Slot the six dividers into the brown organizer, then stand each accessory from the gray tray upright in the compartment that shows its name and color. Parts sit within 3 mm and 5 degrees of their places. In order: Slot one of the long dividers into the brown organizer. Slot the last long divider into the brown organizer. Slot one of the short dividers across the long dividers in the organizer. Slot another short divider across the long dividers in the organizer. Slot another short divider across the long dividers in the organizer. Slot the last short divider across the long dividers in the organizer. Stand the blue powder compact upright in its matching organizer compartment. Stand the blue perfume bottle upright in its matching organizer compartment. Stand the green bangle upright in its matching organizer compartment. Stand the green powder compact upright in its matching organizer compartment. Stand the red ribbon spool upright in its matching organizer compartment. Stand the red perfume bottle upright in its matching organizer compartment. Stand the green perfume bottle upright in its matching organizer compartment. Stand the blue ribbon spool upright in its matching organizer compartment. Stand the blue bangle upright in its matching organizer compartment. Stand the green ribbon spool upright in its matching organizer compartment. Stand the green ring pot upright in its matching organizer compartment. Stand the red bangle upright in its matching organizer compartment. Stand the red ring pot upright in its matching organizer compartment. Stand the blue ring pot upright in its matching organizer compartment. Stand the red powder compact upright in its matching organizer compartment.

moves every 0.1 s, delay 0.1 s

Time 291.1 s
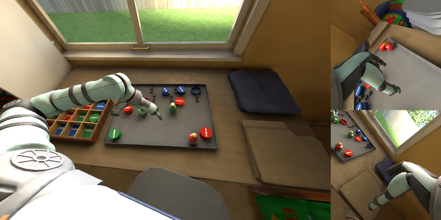C556 R601555253500600499492501600081t513490603i518589604m503590605e597519158 L479613312499600500401499516044t513500605i513422605m505464562e388574297

L554498490501516499500
L554499490501516499500
L553499490500515499500
L553499490500514499500e560509516
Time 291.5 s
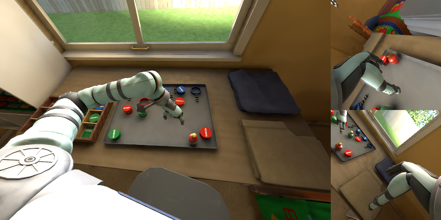C556 R601555253500600499492501600081t513490603i518589604m503590605e596519158 L506613307499600500410500543044t513500605i513422605m505464562e419583313

L553501490500514499500e561508510
L553503490500513499500e560505505
L549507491500511499500e554505499
L541513492500508499500
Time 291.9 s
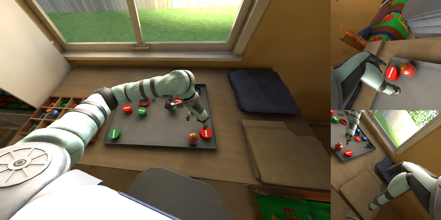C556 R601555253500600499492501600081t513490603i518589604m503590605e596519158 L530614303499600500420500561044t513500605i513422605m505464562e445585316

L523520496500504499500
L506524499
L499516500
hold
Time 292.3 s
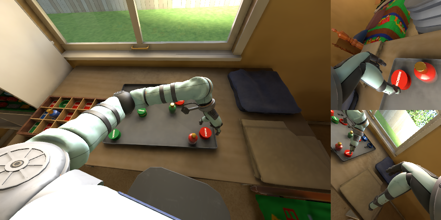C556 R601555253500600500492500600081t513490603i518589604m503590605e596519158 L538623301499600499424500565044t513500605i513422605m505464562e451588314

hold
L499499500
L499500500
L499506499
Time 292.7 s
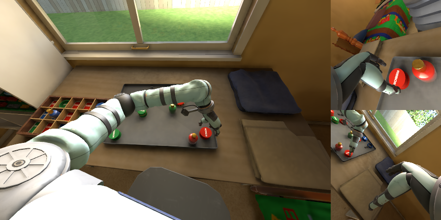C556 R601555253500600500492500600081t513490603i518589604m503590605e596519158 L538624302500600500424500565044t513500605i513422605m505464562e451590313

L500512499
L500515499
L499516499
L498513500
